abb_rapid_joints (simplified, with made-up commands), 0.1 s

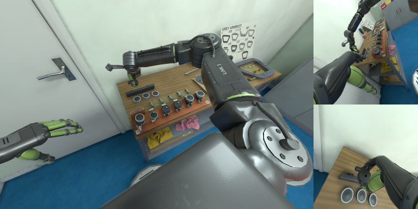R joints 98 31 -109 85 60 -67 84, 615 -172 108, -1 0 -100, 95 -32 0, 41, tips 15 20 124, 24 76 126, 6 76 125, -10 40 57, -21 40 52. L joints 55 84 -52 134 115 -44 -30, 335 171 196, 10 -29 -95, -33 89 -31, 96, tips 15 12 123, 21 -106 124, 4 -106 125, -13 -107 122, -28 -104 102. Torso joints 408. Base. Head -30 52. Camera 88 -36 549, 53 -31 -79, -50 -87 0
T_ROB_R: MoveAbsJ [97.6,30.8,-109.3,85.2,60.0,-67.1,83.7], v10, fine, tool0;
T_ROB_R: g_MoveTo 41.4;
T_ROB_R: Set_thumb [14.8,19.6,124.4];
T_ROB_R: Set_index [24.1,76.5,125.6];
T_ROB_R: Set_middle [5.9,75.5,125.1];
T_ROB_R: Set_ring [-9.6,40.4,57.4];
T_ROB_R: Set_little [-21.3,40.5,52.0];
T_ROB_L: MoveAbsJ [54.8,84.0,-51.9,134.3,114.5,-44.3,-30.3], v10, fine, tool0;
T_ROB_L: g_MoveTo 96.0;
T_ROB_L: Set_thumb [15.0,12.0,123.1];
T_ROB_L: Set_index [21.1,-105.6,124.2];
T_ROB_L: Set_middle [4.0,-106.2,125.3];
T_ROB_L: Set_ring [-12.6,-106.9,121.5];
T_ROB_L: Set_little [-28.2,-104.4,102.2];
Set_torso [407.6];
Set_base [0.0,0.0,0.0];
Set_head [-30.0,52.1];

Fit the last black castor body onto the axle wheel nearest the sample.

T_ROB_R: MoveAbsJ [101.2,41.0,-109.8,99.5,61.3,-60.3,71.0], v600, fine, tool0;
T_ROB_R: g_MoveTo 26.5;
T_ROB_R: Set_thumb [17.7,50.1,114.8];
T_ROB_R: Set_index [22.1,58.4,121.5];
T_ROB_R: Set_middle [5.8,60.0,120.0];
T_ROB_R: Set_ring [-9.6,40.9,56.8];
T_ROB_R: Set_little [-21.0,40.5,51.9];
T_ROB_L: MoveAbsJ [54.3,83.9,-52.3,134.2,114.2,-43.9,-30.7], v20, fine, tool0;
Set_torso [411.2];
Set_base [0.0,-0.2,0.0];
